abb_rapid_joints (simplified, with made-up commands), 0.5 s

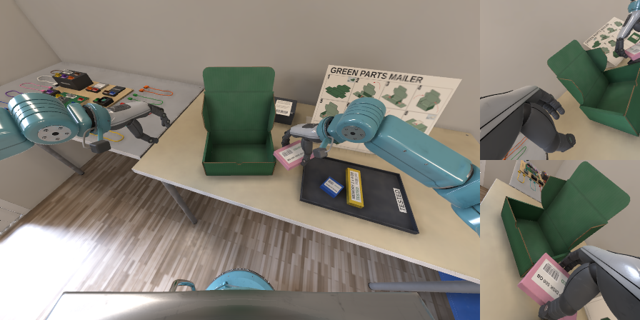R joints 60 50 -53 118 53 -74 29, 503 -179 917, -1 -1 -100, 88 48 -1, 73, tips 15 2 125, 21 89 125, 4 90 125. L joints 90 76 -86 122 64 -32 31, 521 240 993, 26 -24 -93, -83 44 -35, 42, tips 15 -19 124, 21 -75 125, 4 -75 125. Torso joints 270. Base. Head 0 52. Camera 158 0 1318, 62 0 -79, 0 -100 0
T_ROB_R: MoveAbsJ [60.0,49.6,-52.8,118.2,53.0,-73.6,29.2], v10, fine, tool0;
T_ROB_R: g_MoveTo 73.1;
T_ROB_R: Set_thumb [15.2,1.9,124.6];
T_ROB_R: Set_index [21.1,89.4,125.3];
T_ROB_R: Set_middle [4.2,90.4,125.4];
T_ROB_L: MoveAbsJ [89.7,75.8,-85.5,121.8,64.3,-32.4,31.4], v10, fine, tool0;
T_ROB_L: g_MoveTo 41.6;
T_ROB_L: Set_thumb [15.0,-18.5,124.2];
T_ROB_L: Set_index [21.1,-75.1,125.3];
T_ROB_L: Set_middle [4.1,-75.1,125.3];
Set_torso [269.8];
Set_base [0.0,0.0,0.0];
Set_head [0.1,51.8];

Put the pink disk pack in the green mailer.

T_ROB_R: MoveAbsJ [66.0,18.0,-63.1,106.8,28.7,-94.1,59.0], v400, fine, tool0;
T_ROB_R: g_MoveTo 58.2;
T_ROB_R: Set_thumb [15.9,18.5,124.7];
T_ROB_R: Set_index [20.9,78.7,125.2];
T_ROB_R: Set_middle [4.2,84.6,124.4];
T_ROB_L: MoveAbsJ [89.6,75.8,-85.6,121.8,64.2,-32.3,31.4], v10, fine, tool0;
T_ROB_L: Set_thumb [15.1,-18.4,124.2];
T_ROB_L: Set_index [21.1,-74.7,125.3];
T_ROB_L: Set_middle [4.1,-75.3,125.3];
Set_base [0.0,0.1,0.0];
